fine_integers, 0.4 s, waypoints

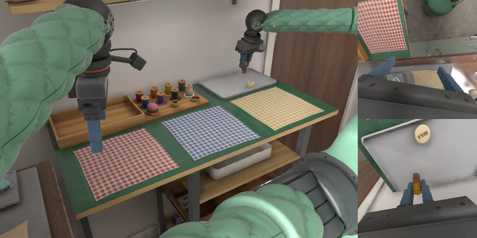R 836 -303 74, 26 0 -97, 1 100 0, 19. L 378 469 253, 3 8 -100, -94 34 0, 110. Base. Camera -142 564 574, 75 -40 -52, -49 -87 -4
83586,-30322,7395,178,28799,-47,1946,37836,46898,25313,-17691,25162,711,11000,0,0,0

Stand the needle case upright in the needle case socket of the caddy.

82107,-25011,10082,173,28812,-70,1565,37816,46920,25306,-17695,25167,692,11000,2,2,-2
